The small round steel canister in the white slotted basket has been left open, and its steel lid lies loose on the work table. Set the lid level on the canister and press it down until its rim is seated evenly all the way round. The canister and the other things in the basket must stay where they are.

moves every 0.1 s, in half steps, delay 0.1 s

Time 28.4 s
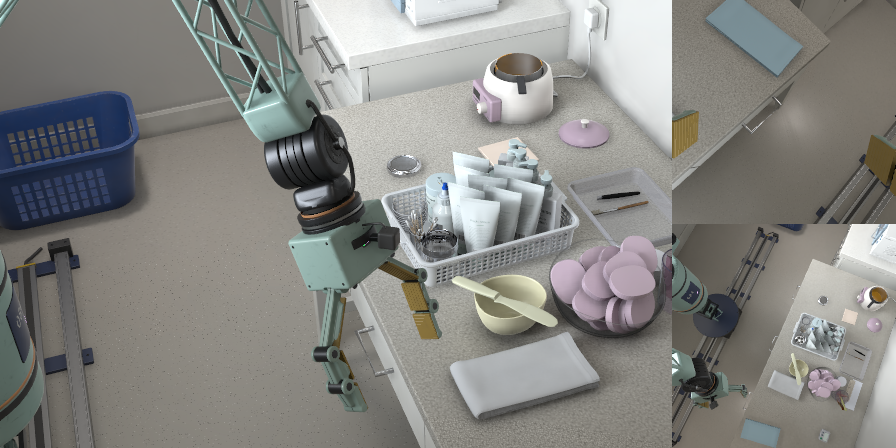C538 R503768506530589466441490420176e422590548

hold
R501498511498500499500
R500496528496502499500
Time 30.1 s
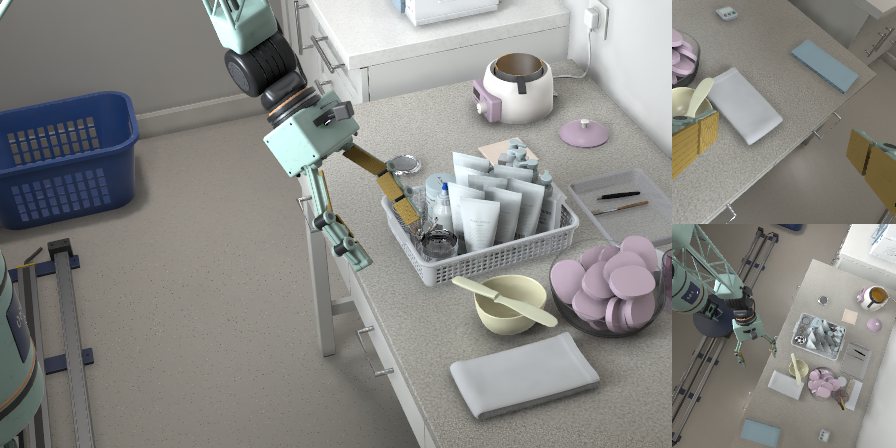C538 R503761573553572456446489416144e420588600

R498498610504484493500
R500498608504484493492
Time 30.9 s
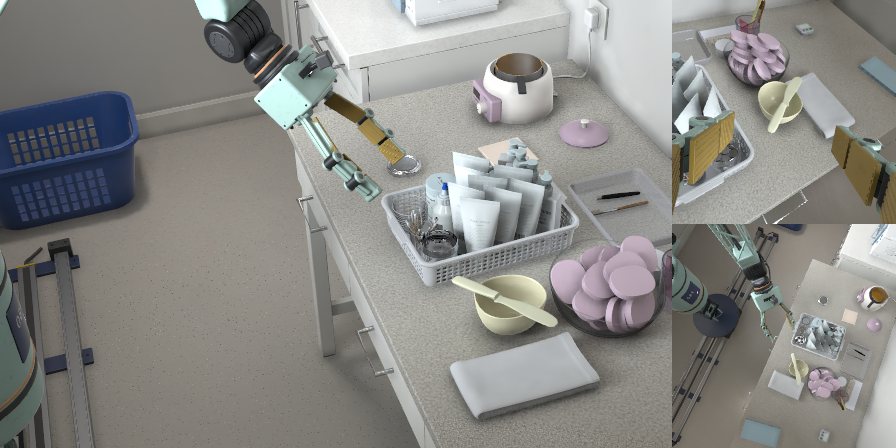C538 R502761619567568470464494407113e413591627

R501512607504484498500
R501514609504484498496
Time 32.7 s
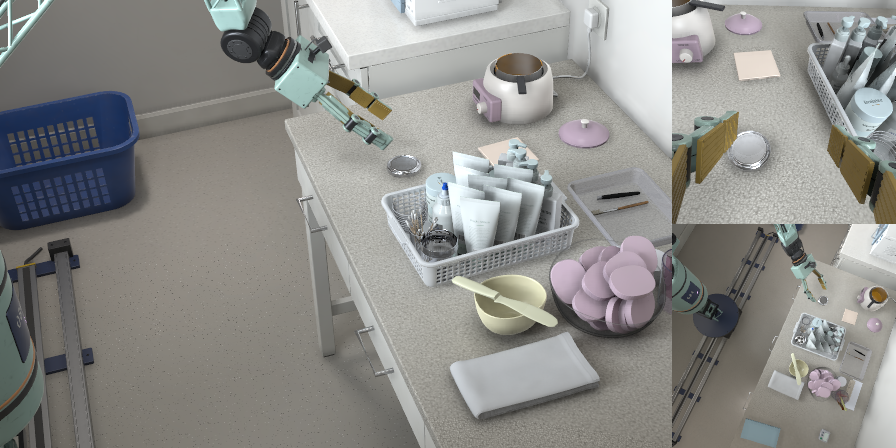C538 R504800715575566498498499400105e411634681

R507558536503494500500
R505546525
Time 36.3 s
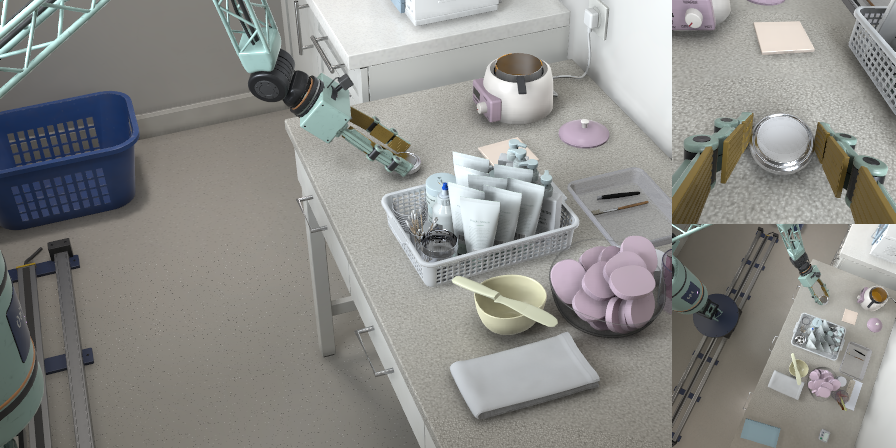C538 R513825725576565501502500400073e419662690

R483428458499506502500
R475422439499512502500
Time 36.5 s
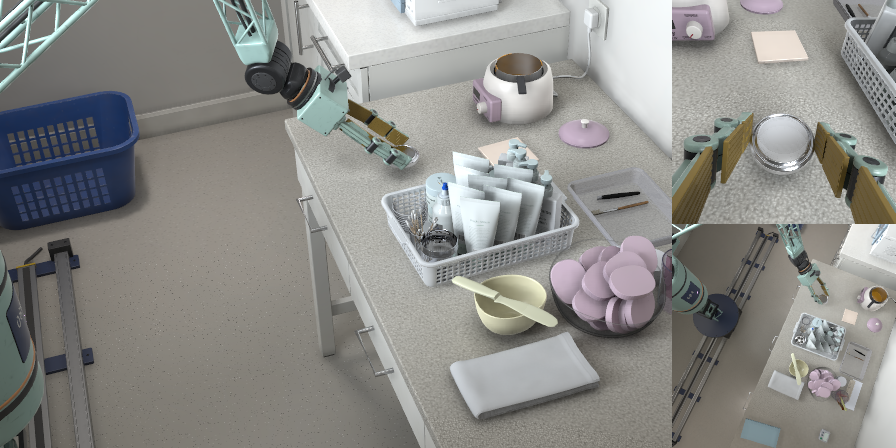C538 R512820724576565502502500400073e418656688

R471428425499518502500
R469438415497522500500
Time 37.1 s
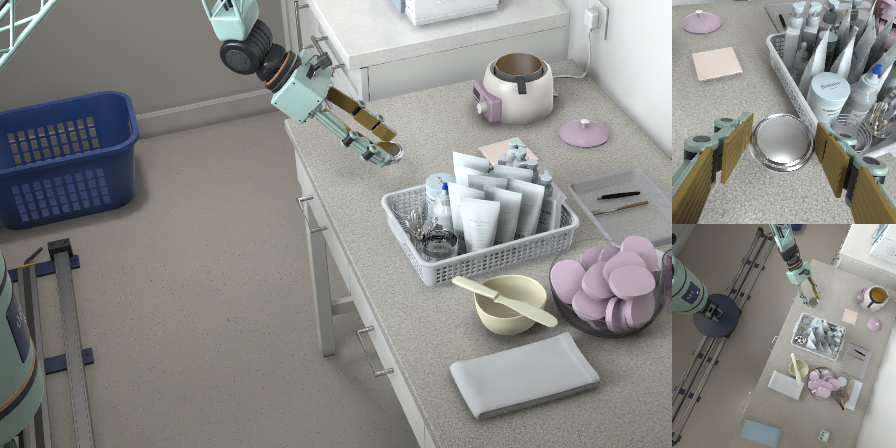C538 R503799696574566488482502402073e414633679

R479478393494530501500
R485484392496528502500
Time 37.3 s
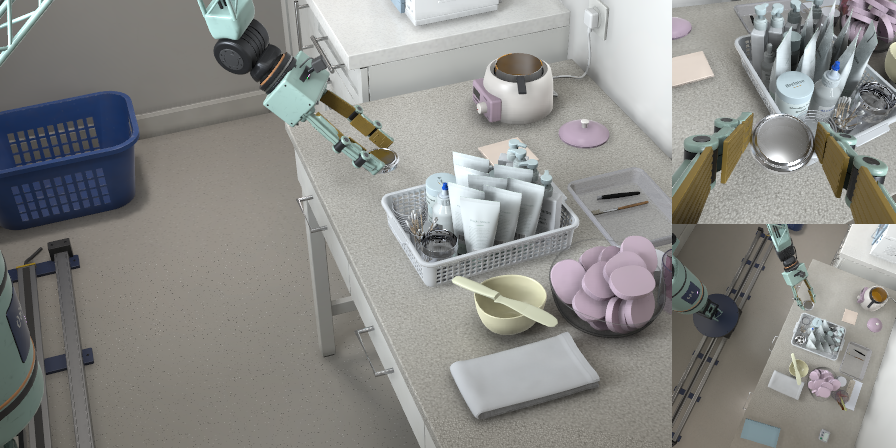C538 R500797688573566482475502403073e413630676

R490492389497524500500
R496500391497520500500
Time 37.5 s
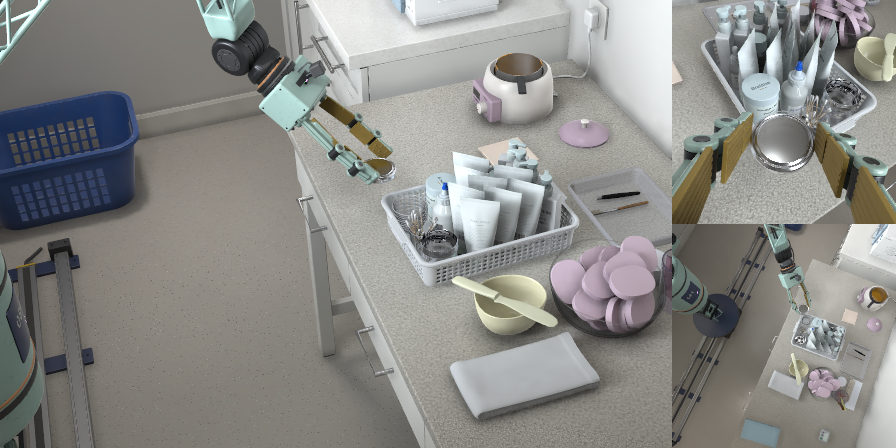C538 R499795677571566475466501406073e414627673

R506508401497514500500
R512514419497510500500
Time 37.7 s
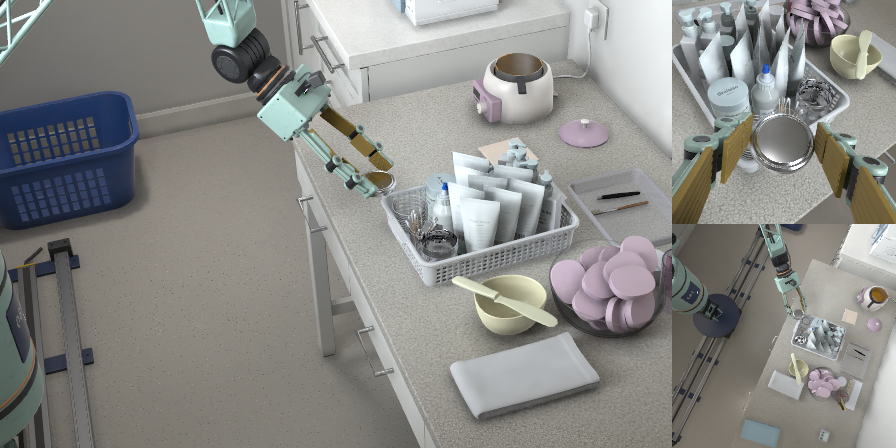C538 R498795663569566470459501409073e417625669

R514516439
R511514458
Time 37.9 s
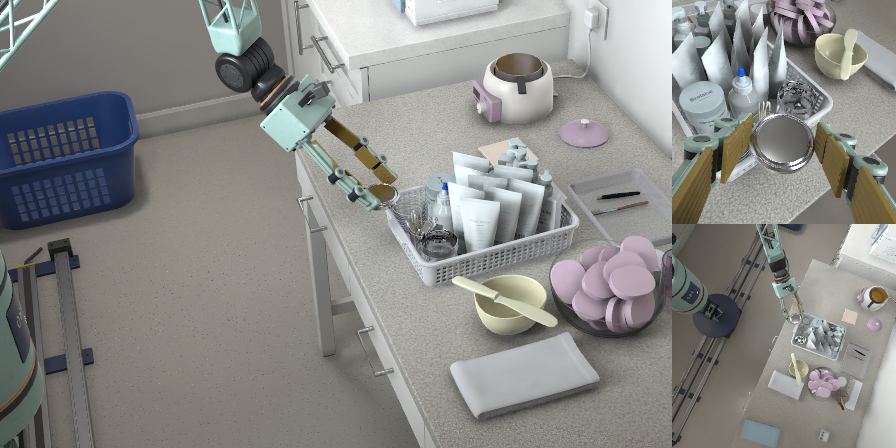C538 R499796656568566468457501410073e421626665

R509510476
R506506487
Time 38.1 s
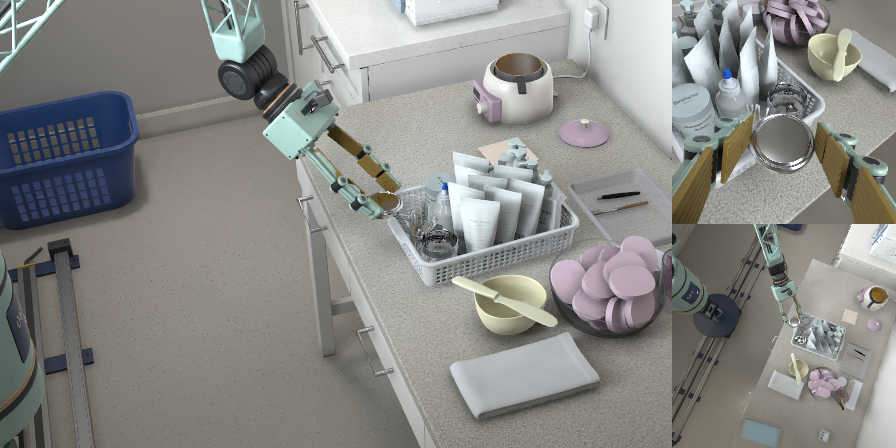C538 R501798651568566467457500410073e424627663

R502504494500502500500
hold
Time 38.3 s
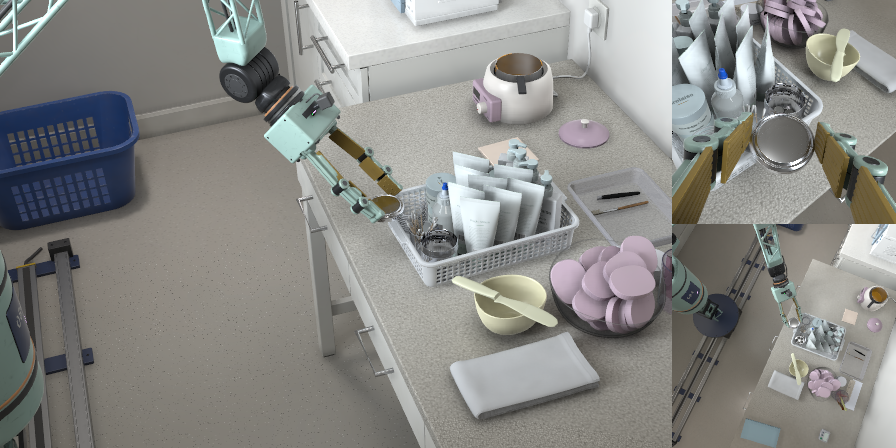C538 R501799650568565467456500410073e425628662

hold
hold
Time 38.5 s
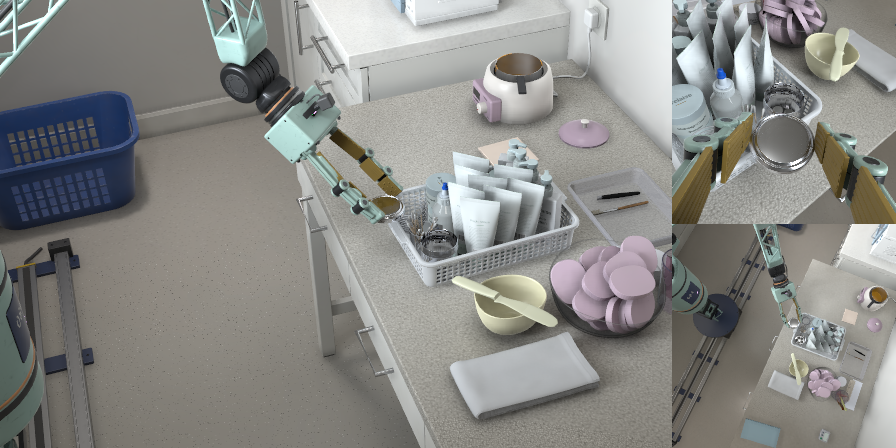C538 R501799650568566467456500410073e425628662

R517496495502500504500
R534494489504500511500
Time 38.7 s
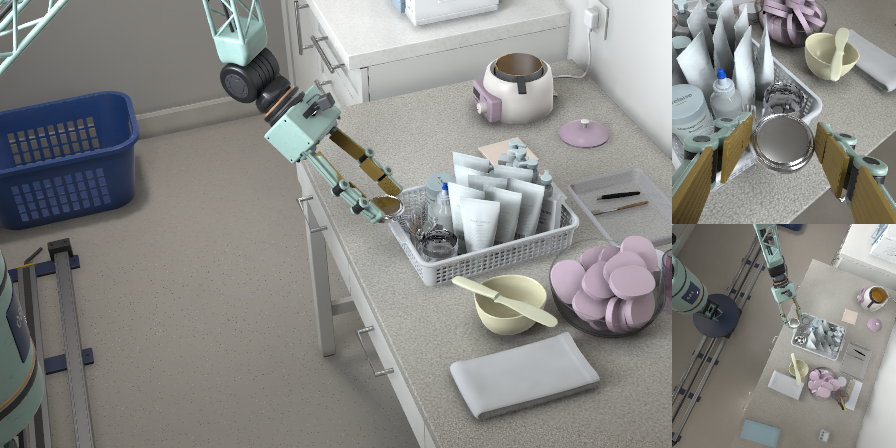C538 R501799650568566467456500410073e425628662

R549496481507500516500
R553498476510500519500
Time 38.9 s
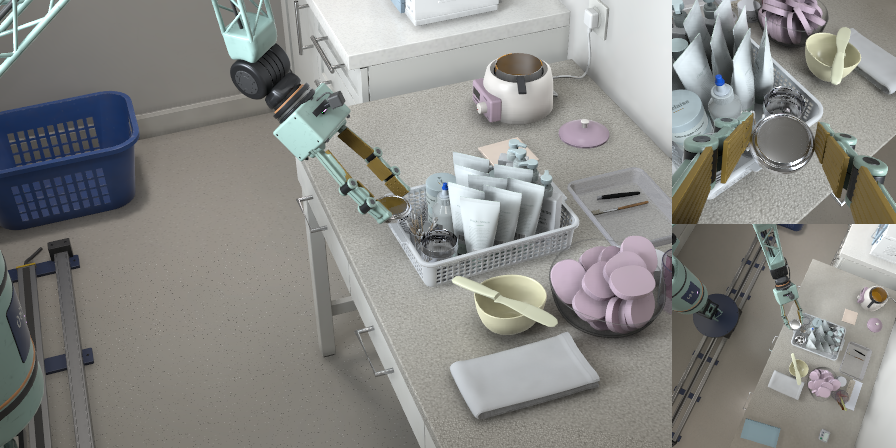C538 R506798648564569467455499411073e426626659

R561502470510498519500
R566504466512498517500
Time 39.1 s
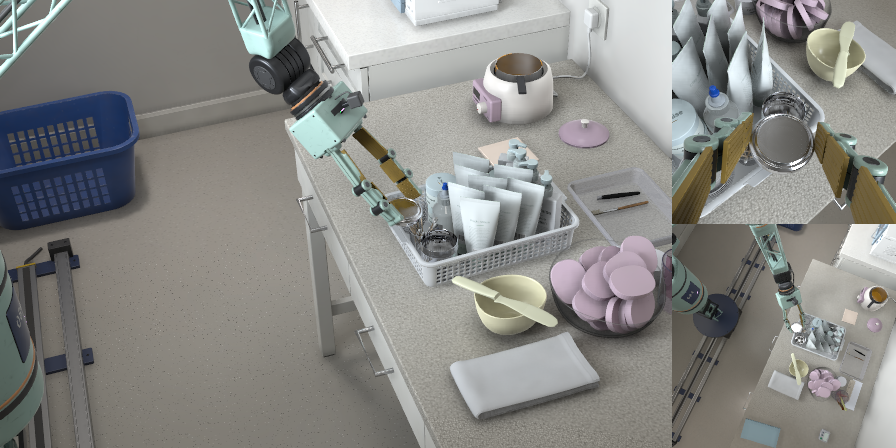C538 R510798646561573468455499411073e430624652

R565510468511498514500
R558514473508500509500
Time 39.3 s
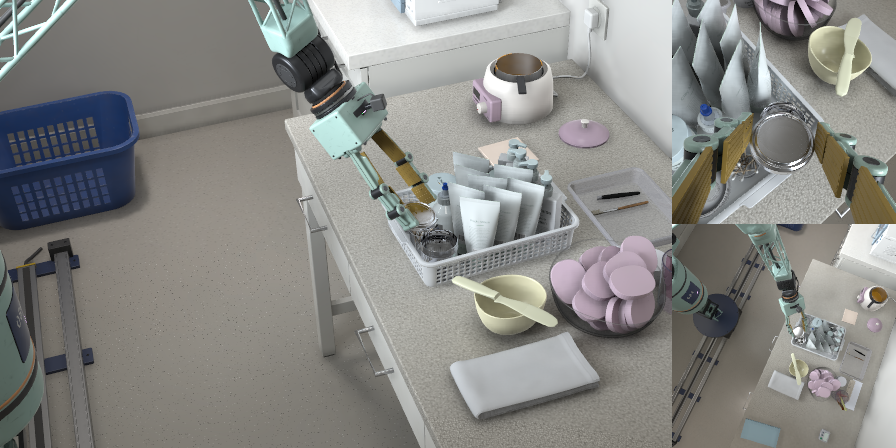C538 R517799643556578471455499411073e434623645

R546518478503498505500
R532522483
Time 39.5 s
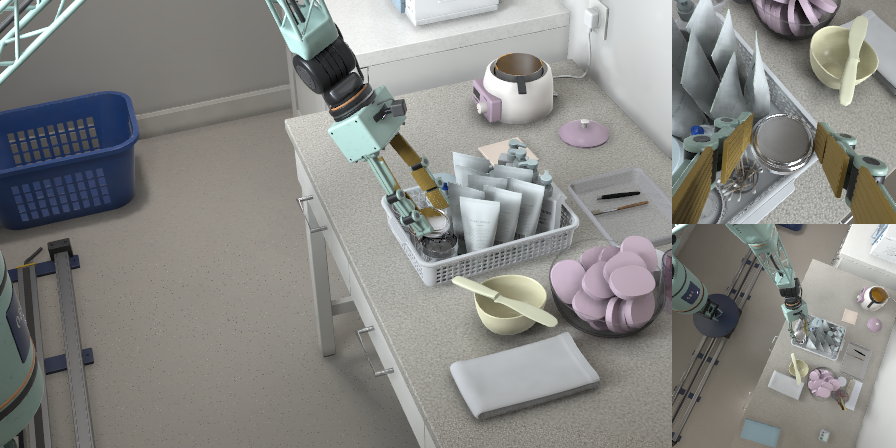C538 R525801639551582474455499411073e437624639

R522522489
R512524494
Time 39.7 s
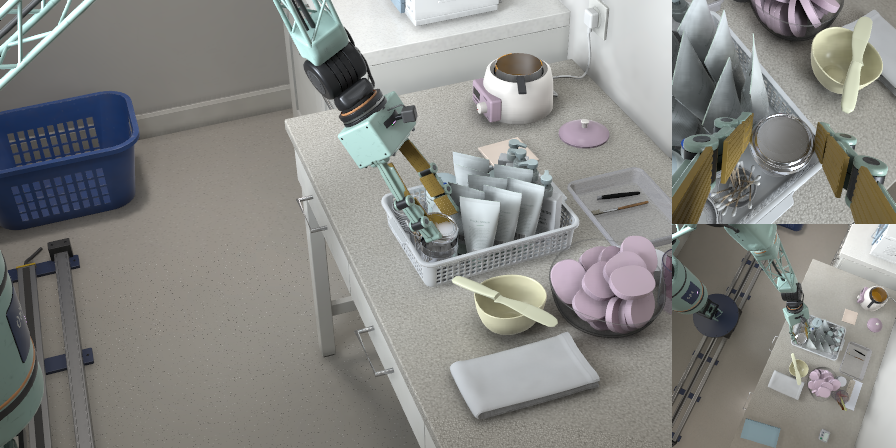C538 R528803638551582474456499410073e440626637

R505522497
R501518498501500498500
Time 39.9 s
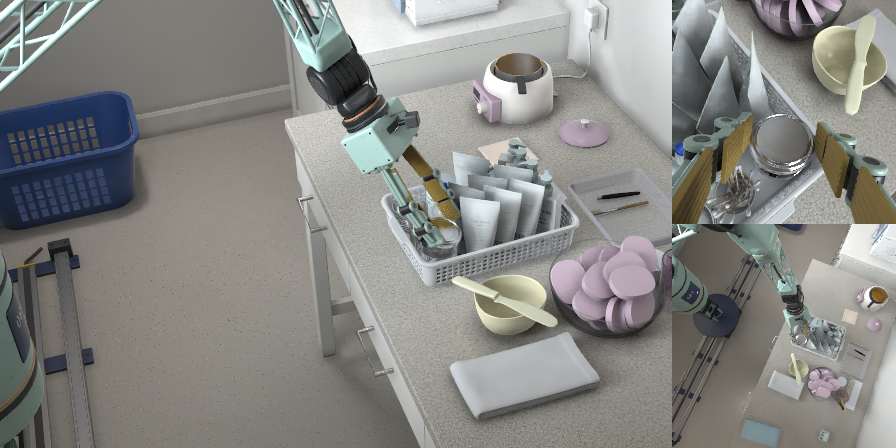C538 R529806637551582474456499410073e442628637

R499510502
R496504502
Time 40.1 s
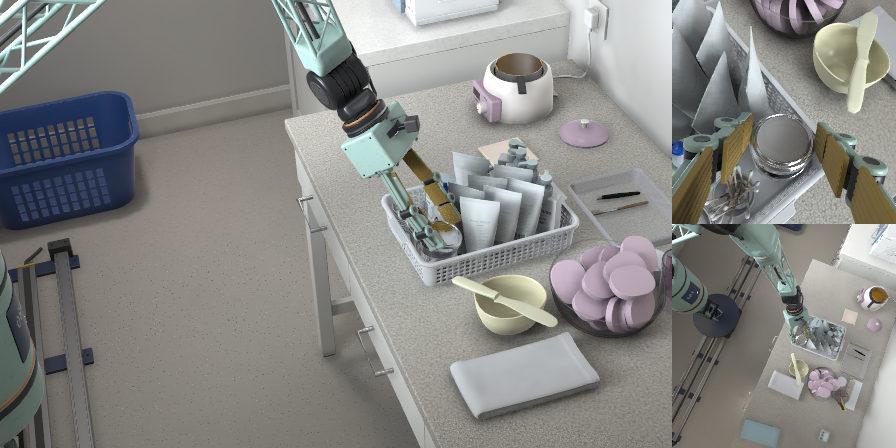C538 R529807637552582474456500410073e443630637

R495500503
R493500502
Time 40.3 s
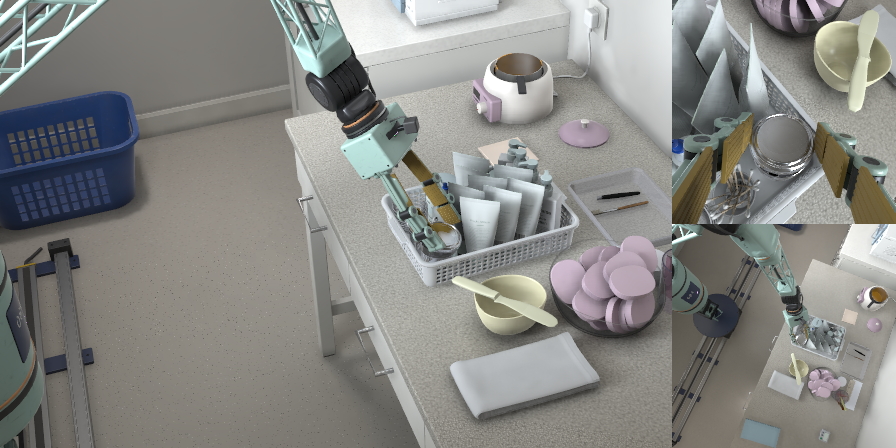C538 R528808637552582474456500410073e443630637

R493500502
R493500502498500499500
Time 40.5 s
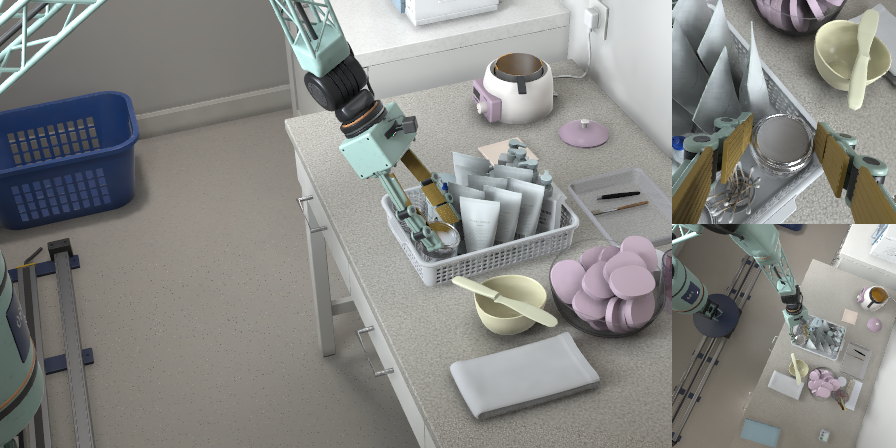C538 R528808638552582475456500410073e443630638

R493502502495502493500
R492506504493502486500
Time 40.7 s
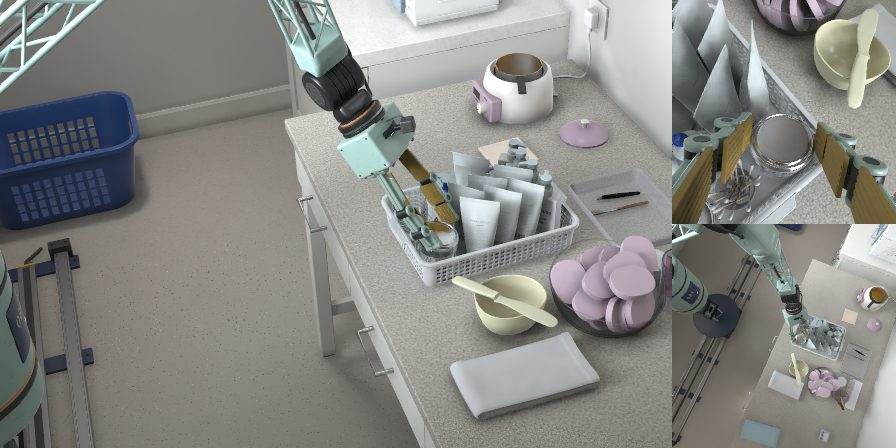C538 R527808638553581474456500410073e442630638

R491508505491500482500
R492508506491500482500
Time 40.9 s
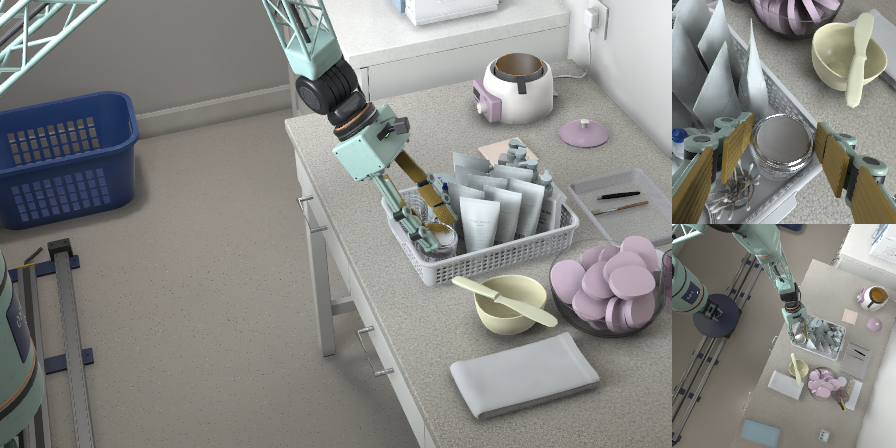C538 R526808638556578472455500411073e442632641

R495508503491500482500
R495506503490500484500
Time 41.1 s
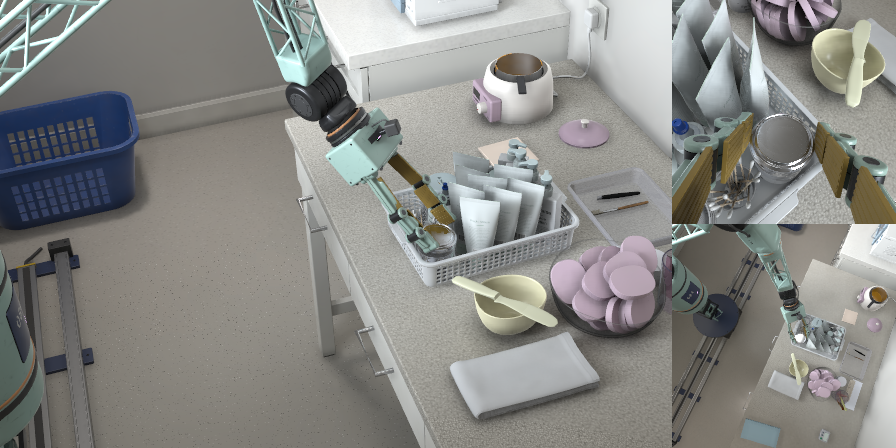C538 R526809639561573470455500410073e442635645

R495506503491500485500
R497506503493500489500
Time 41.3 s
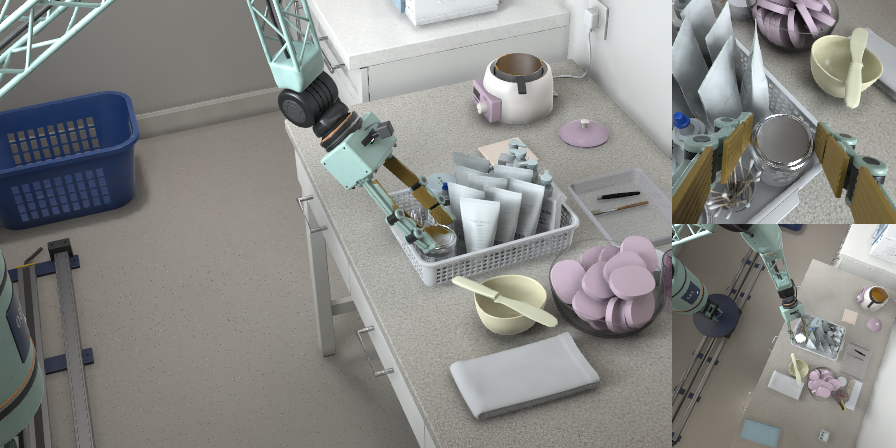C538 R525810639564570468456500410073e442638648

R502504501
R503504497500500497500
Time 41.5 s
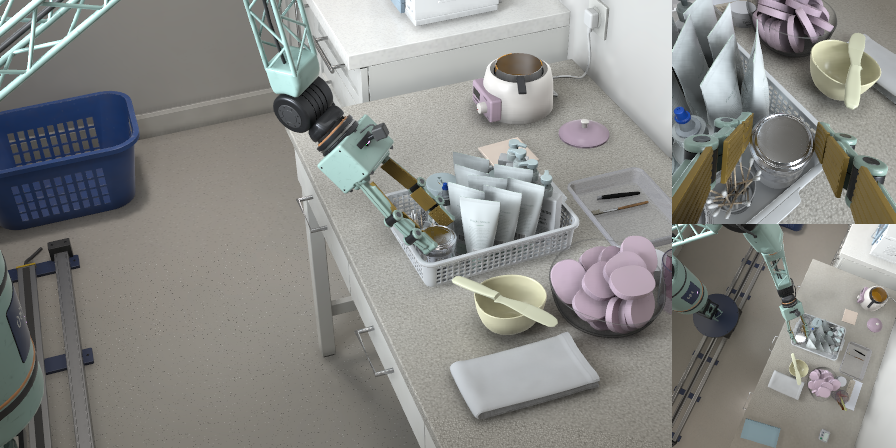C538 R525810639567566467456500410073e442640651

R504504495
R505502497
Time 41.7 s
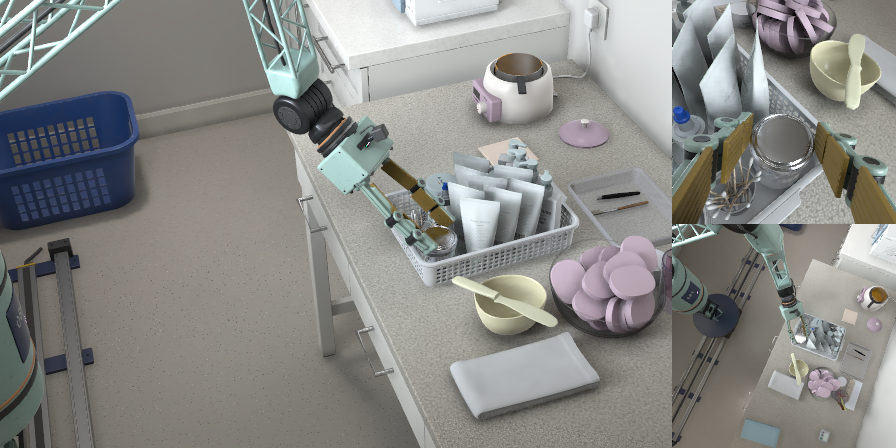C538 R525811639568565466456500410073e442641651

hold
hold
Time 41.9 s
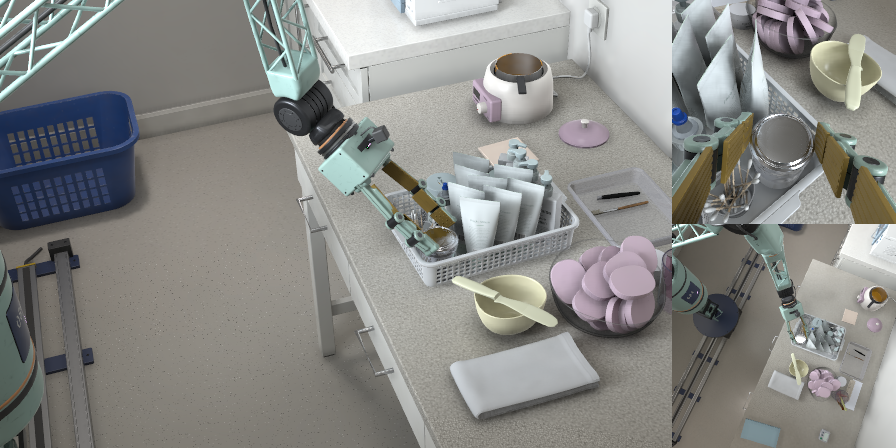C538 R526811639568565467456500410073e442642651

R500500500
hold
R500500500500500500511
hold
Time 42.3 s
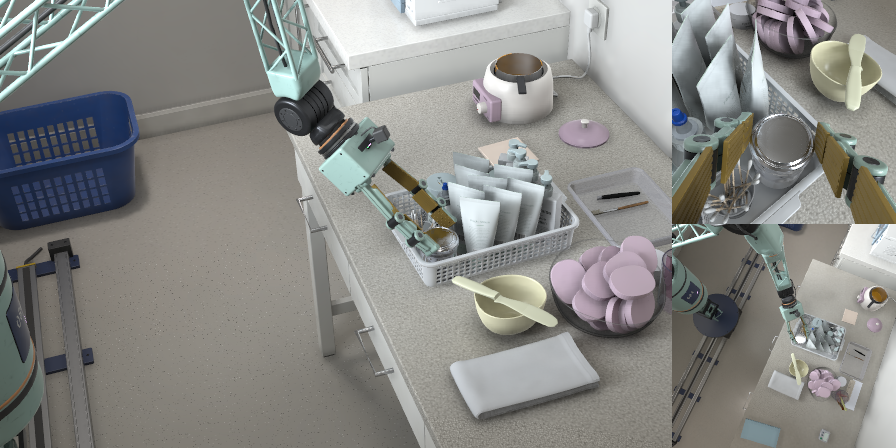C538 R526811639568565467456500410073e442642651

hold
hold
